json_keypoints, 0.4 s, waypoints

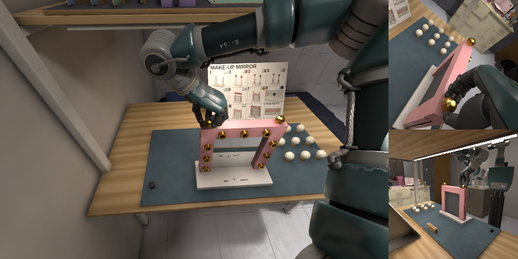R 442 -164 286, 1 0 -100, -23 -97 0, 17, tips 13 30 124, 24 63 126, 6 62 124, -10 41 57, -22 41 52. Base. Head -17 45. Camera 131 -25 592, 68 -21 -71, -29 -96 0
{"arm": {"points": [440.7, -163.5, 405.8, 445.8, -146.1, 285.8, 437.2, -182.2, 285.9], "thumb": [13.2, 30.1, 124.0], "index": [24.4, 62.8, 125.7], "middle": [6.0, 61.6, 124.5], "ring": [-10.3, 41.5, 56.6], "little": [-21.6, 41.0, 51.6]}, "base": [0.0, 0.0, 0.000], "head": [-0.299, 0.780]}

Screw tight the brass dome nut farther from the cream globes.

{"arm": {"points": [443.0, -166.1, 418.5, 442.9, -144.7, 298.7, 443.7, -186.0, 298.4], "thumb": [12.7, 28.4, 124.2], "index": [24.0, 65.7, 125.6], "middle": [6.0, 64.7, 124.4], "ring": [-10.4, 41.1, 56.4], "little": [-21.1, 41.0, 51.4]}, "base": [0.1, -0.1, 0.000]}
